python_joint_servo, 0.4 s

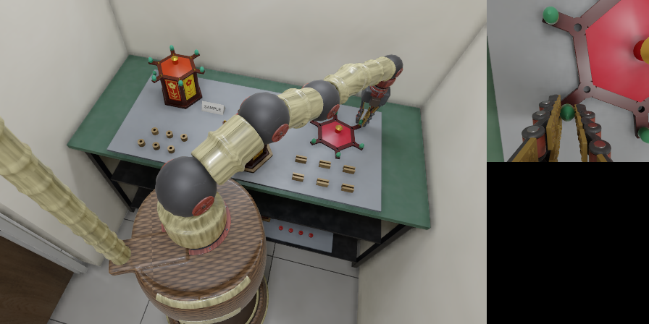R joints 60 75 26 8 0 70 144, 449 -725 62, 0 0 -100, 41 91 0, 16. Torso joints 338. Base. Camera -280 -60 1039, 52 -11 -84, -19 -98 2
arm.servo_j([1.047, 1.306, 0.458, 0.148, -0.001, 1.226, 2.520])
arm.gripper.move(0.016)
torso.move(0.338)
base.move(0.000, 0.000, 0.000)

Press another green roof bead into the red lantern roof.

arm.servo_j([1.047, 1.311, 0.454, 0.148, -0.001, 1.226, 2.520])
arm.gripper.move(0.000)
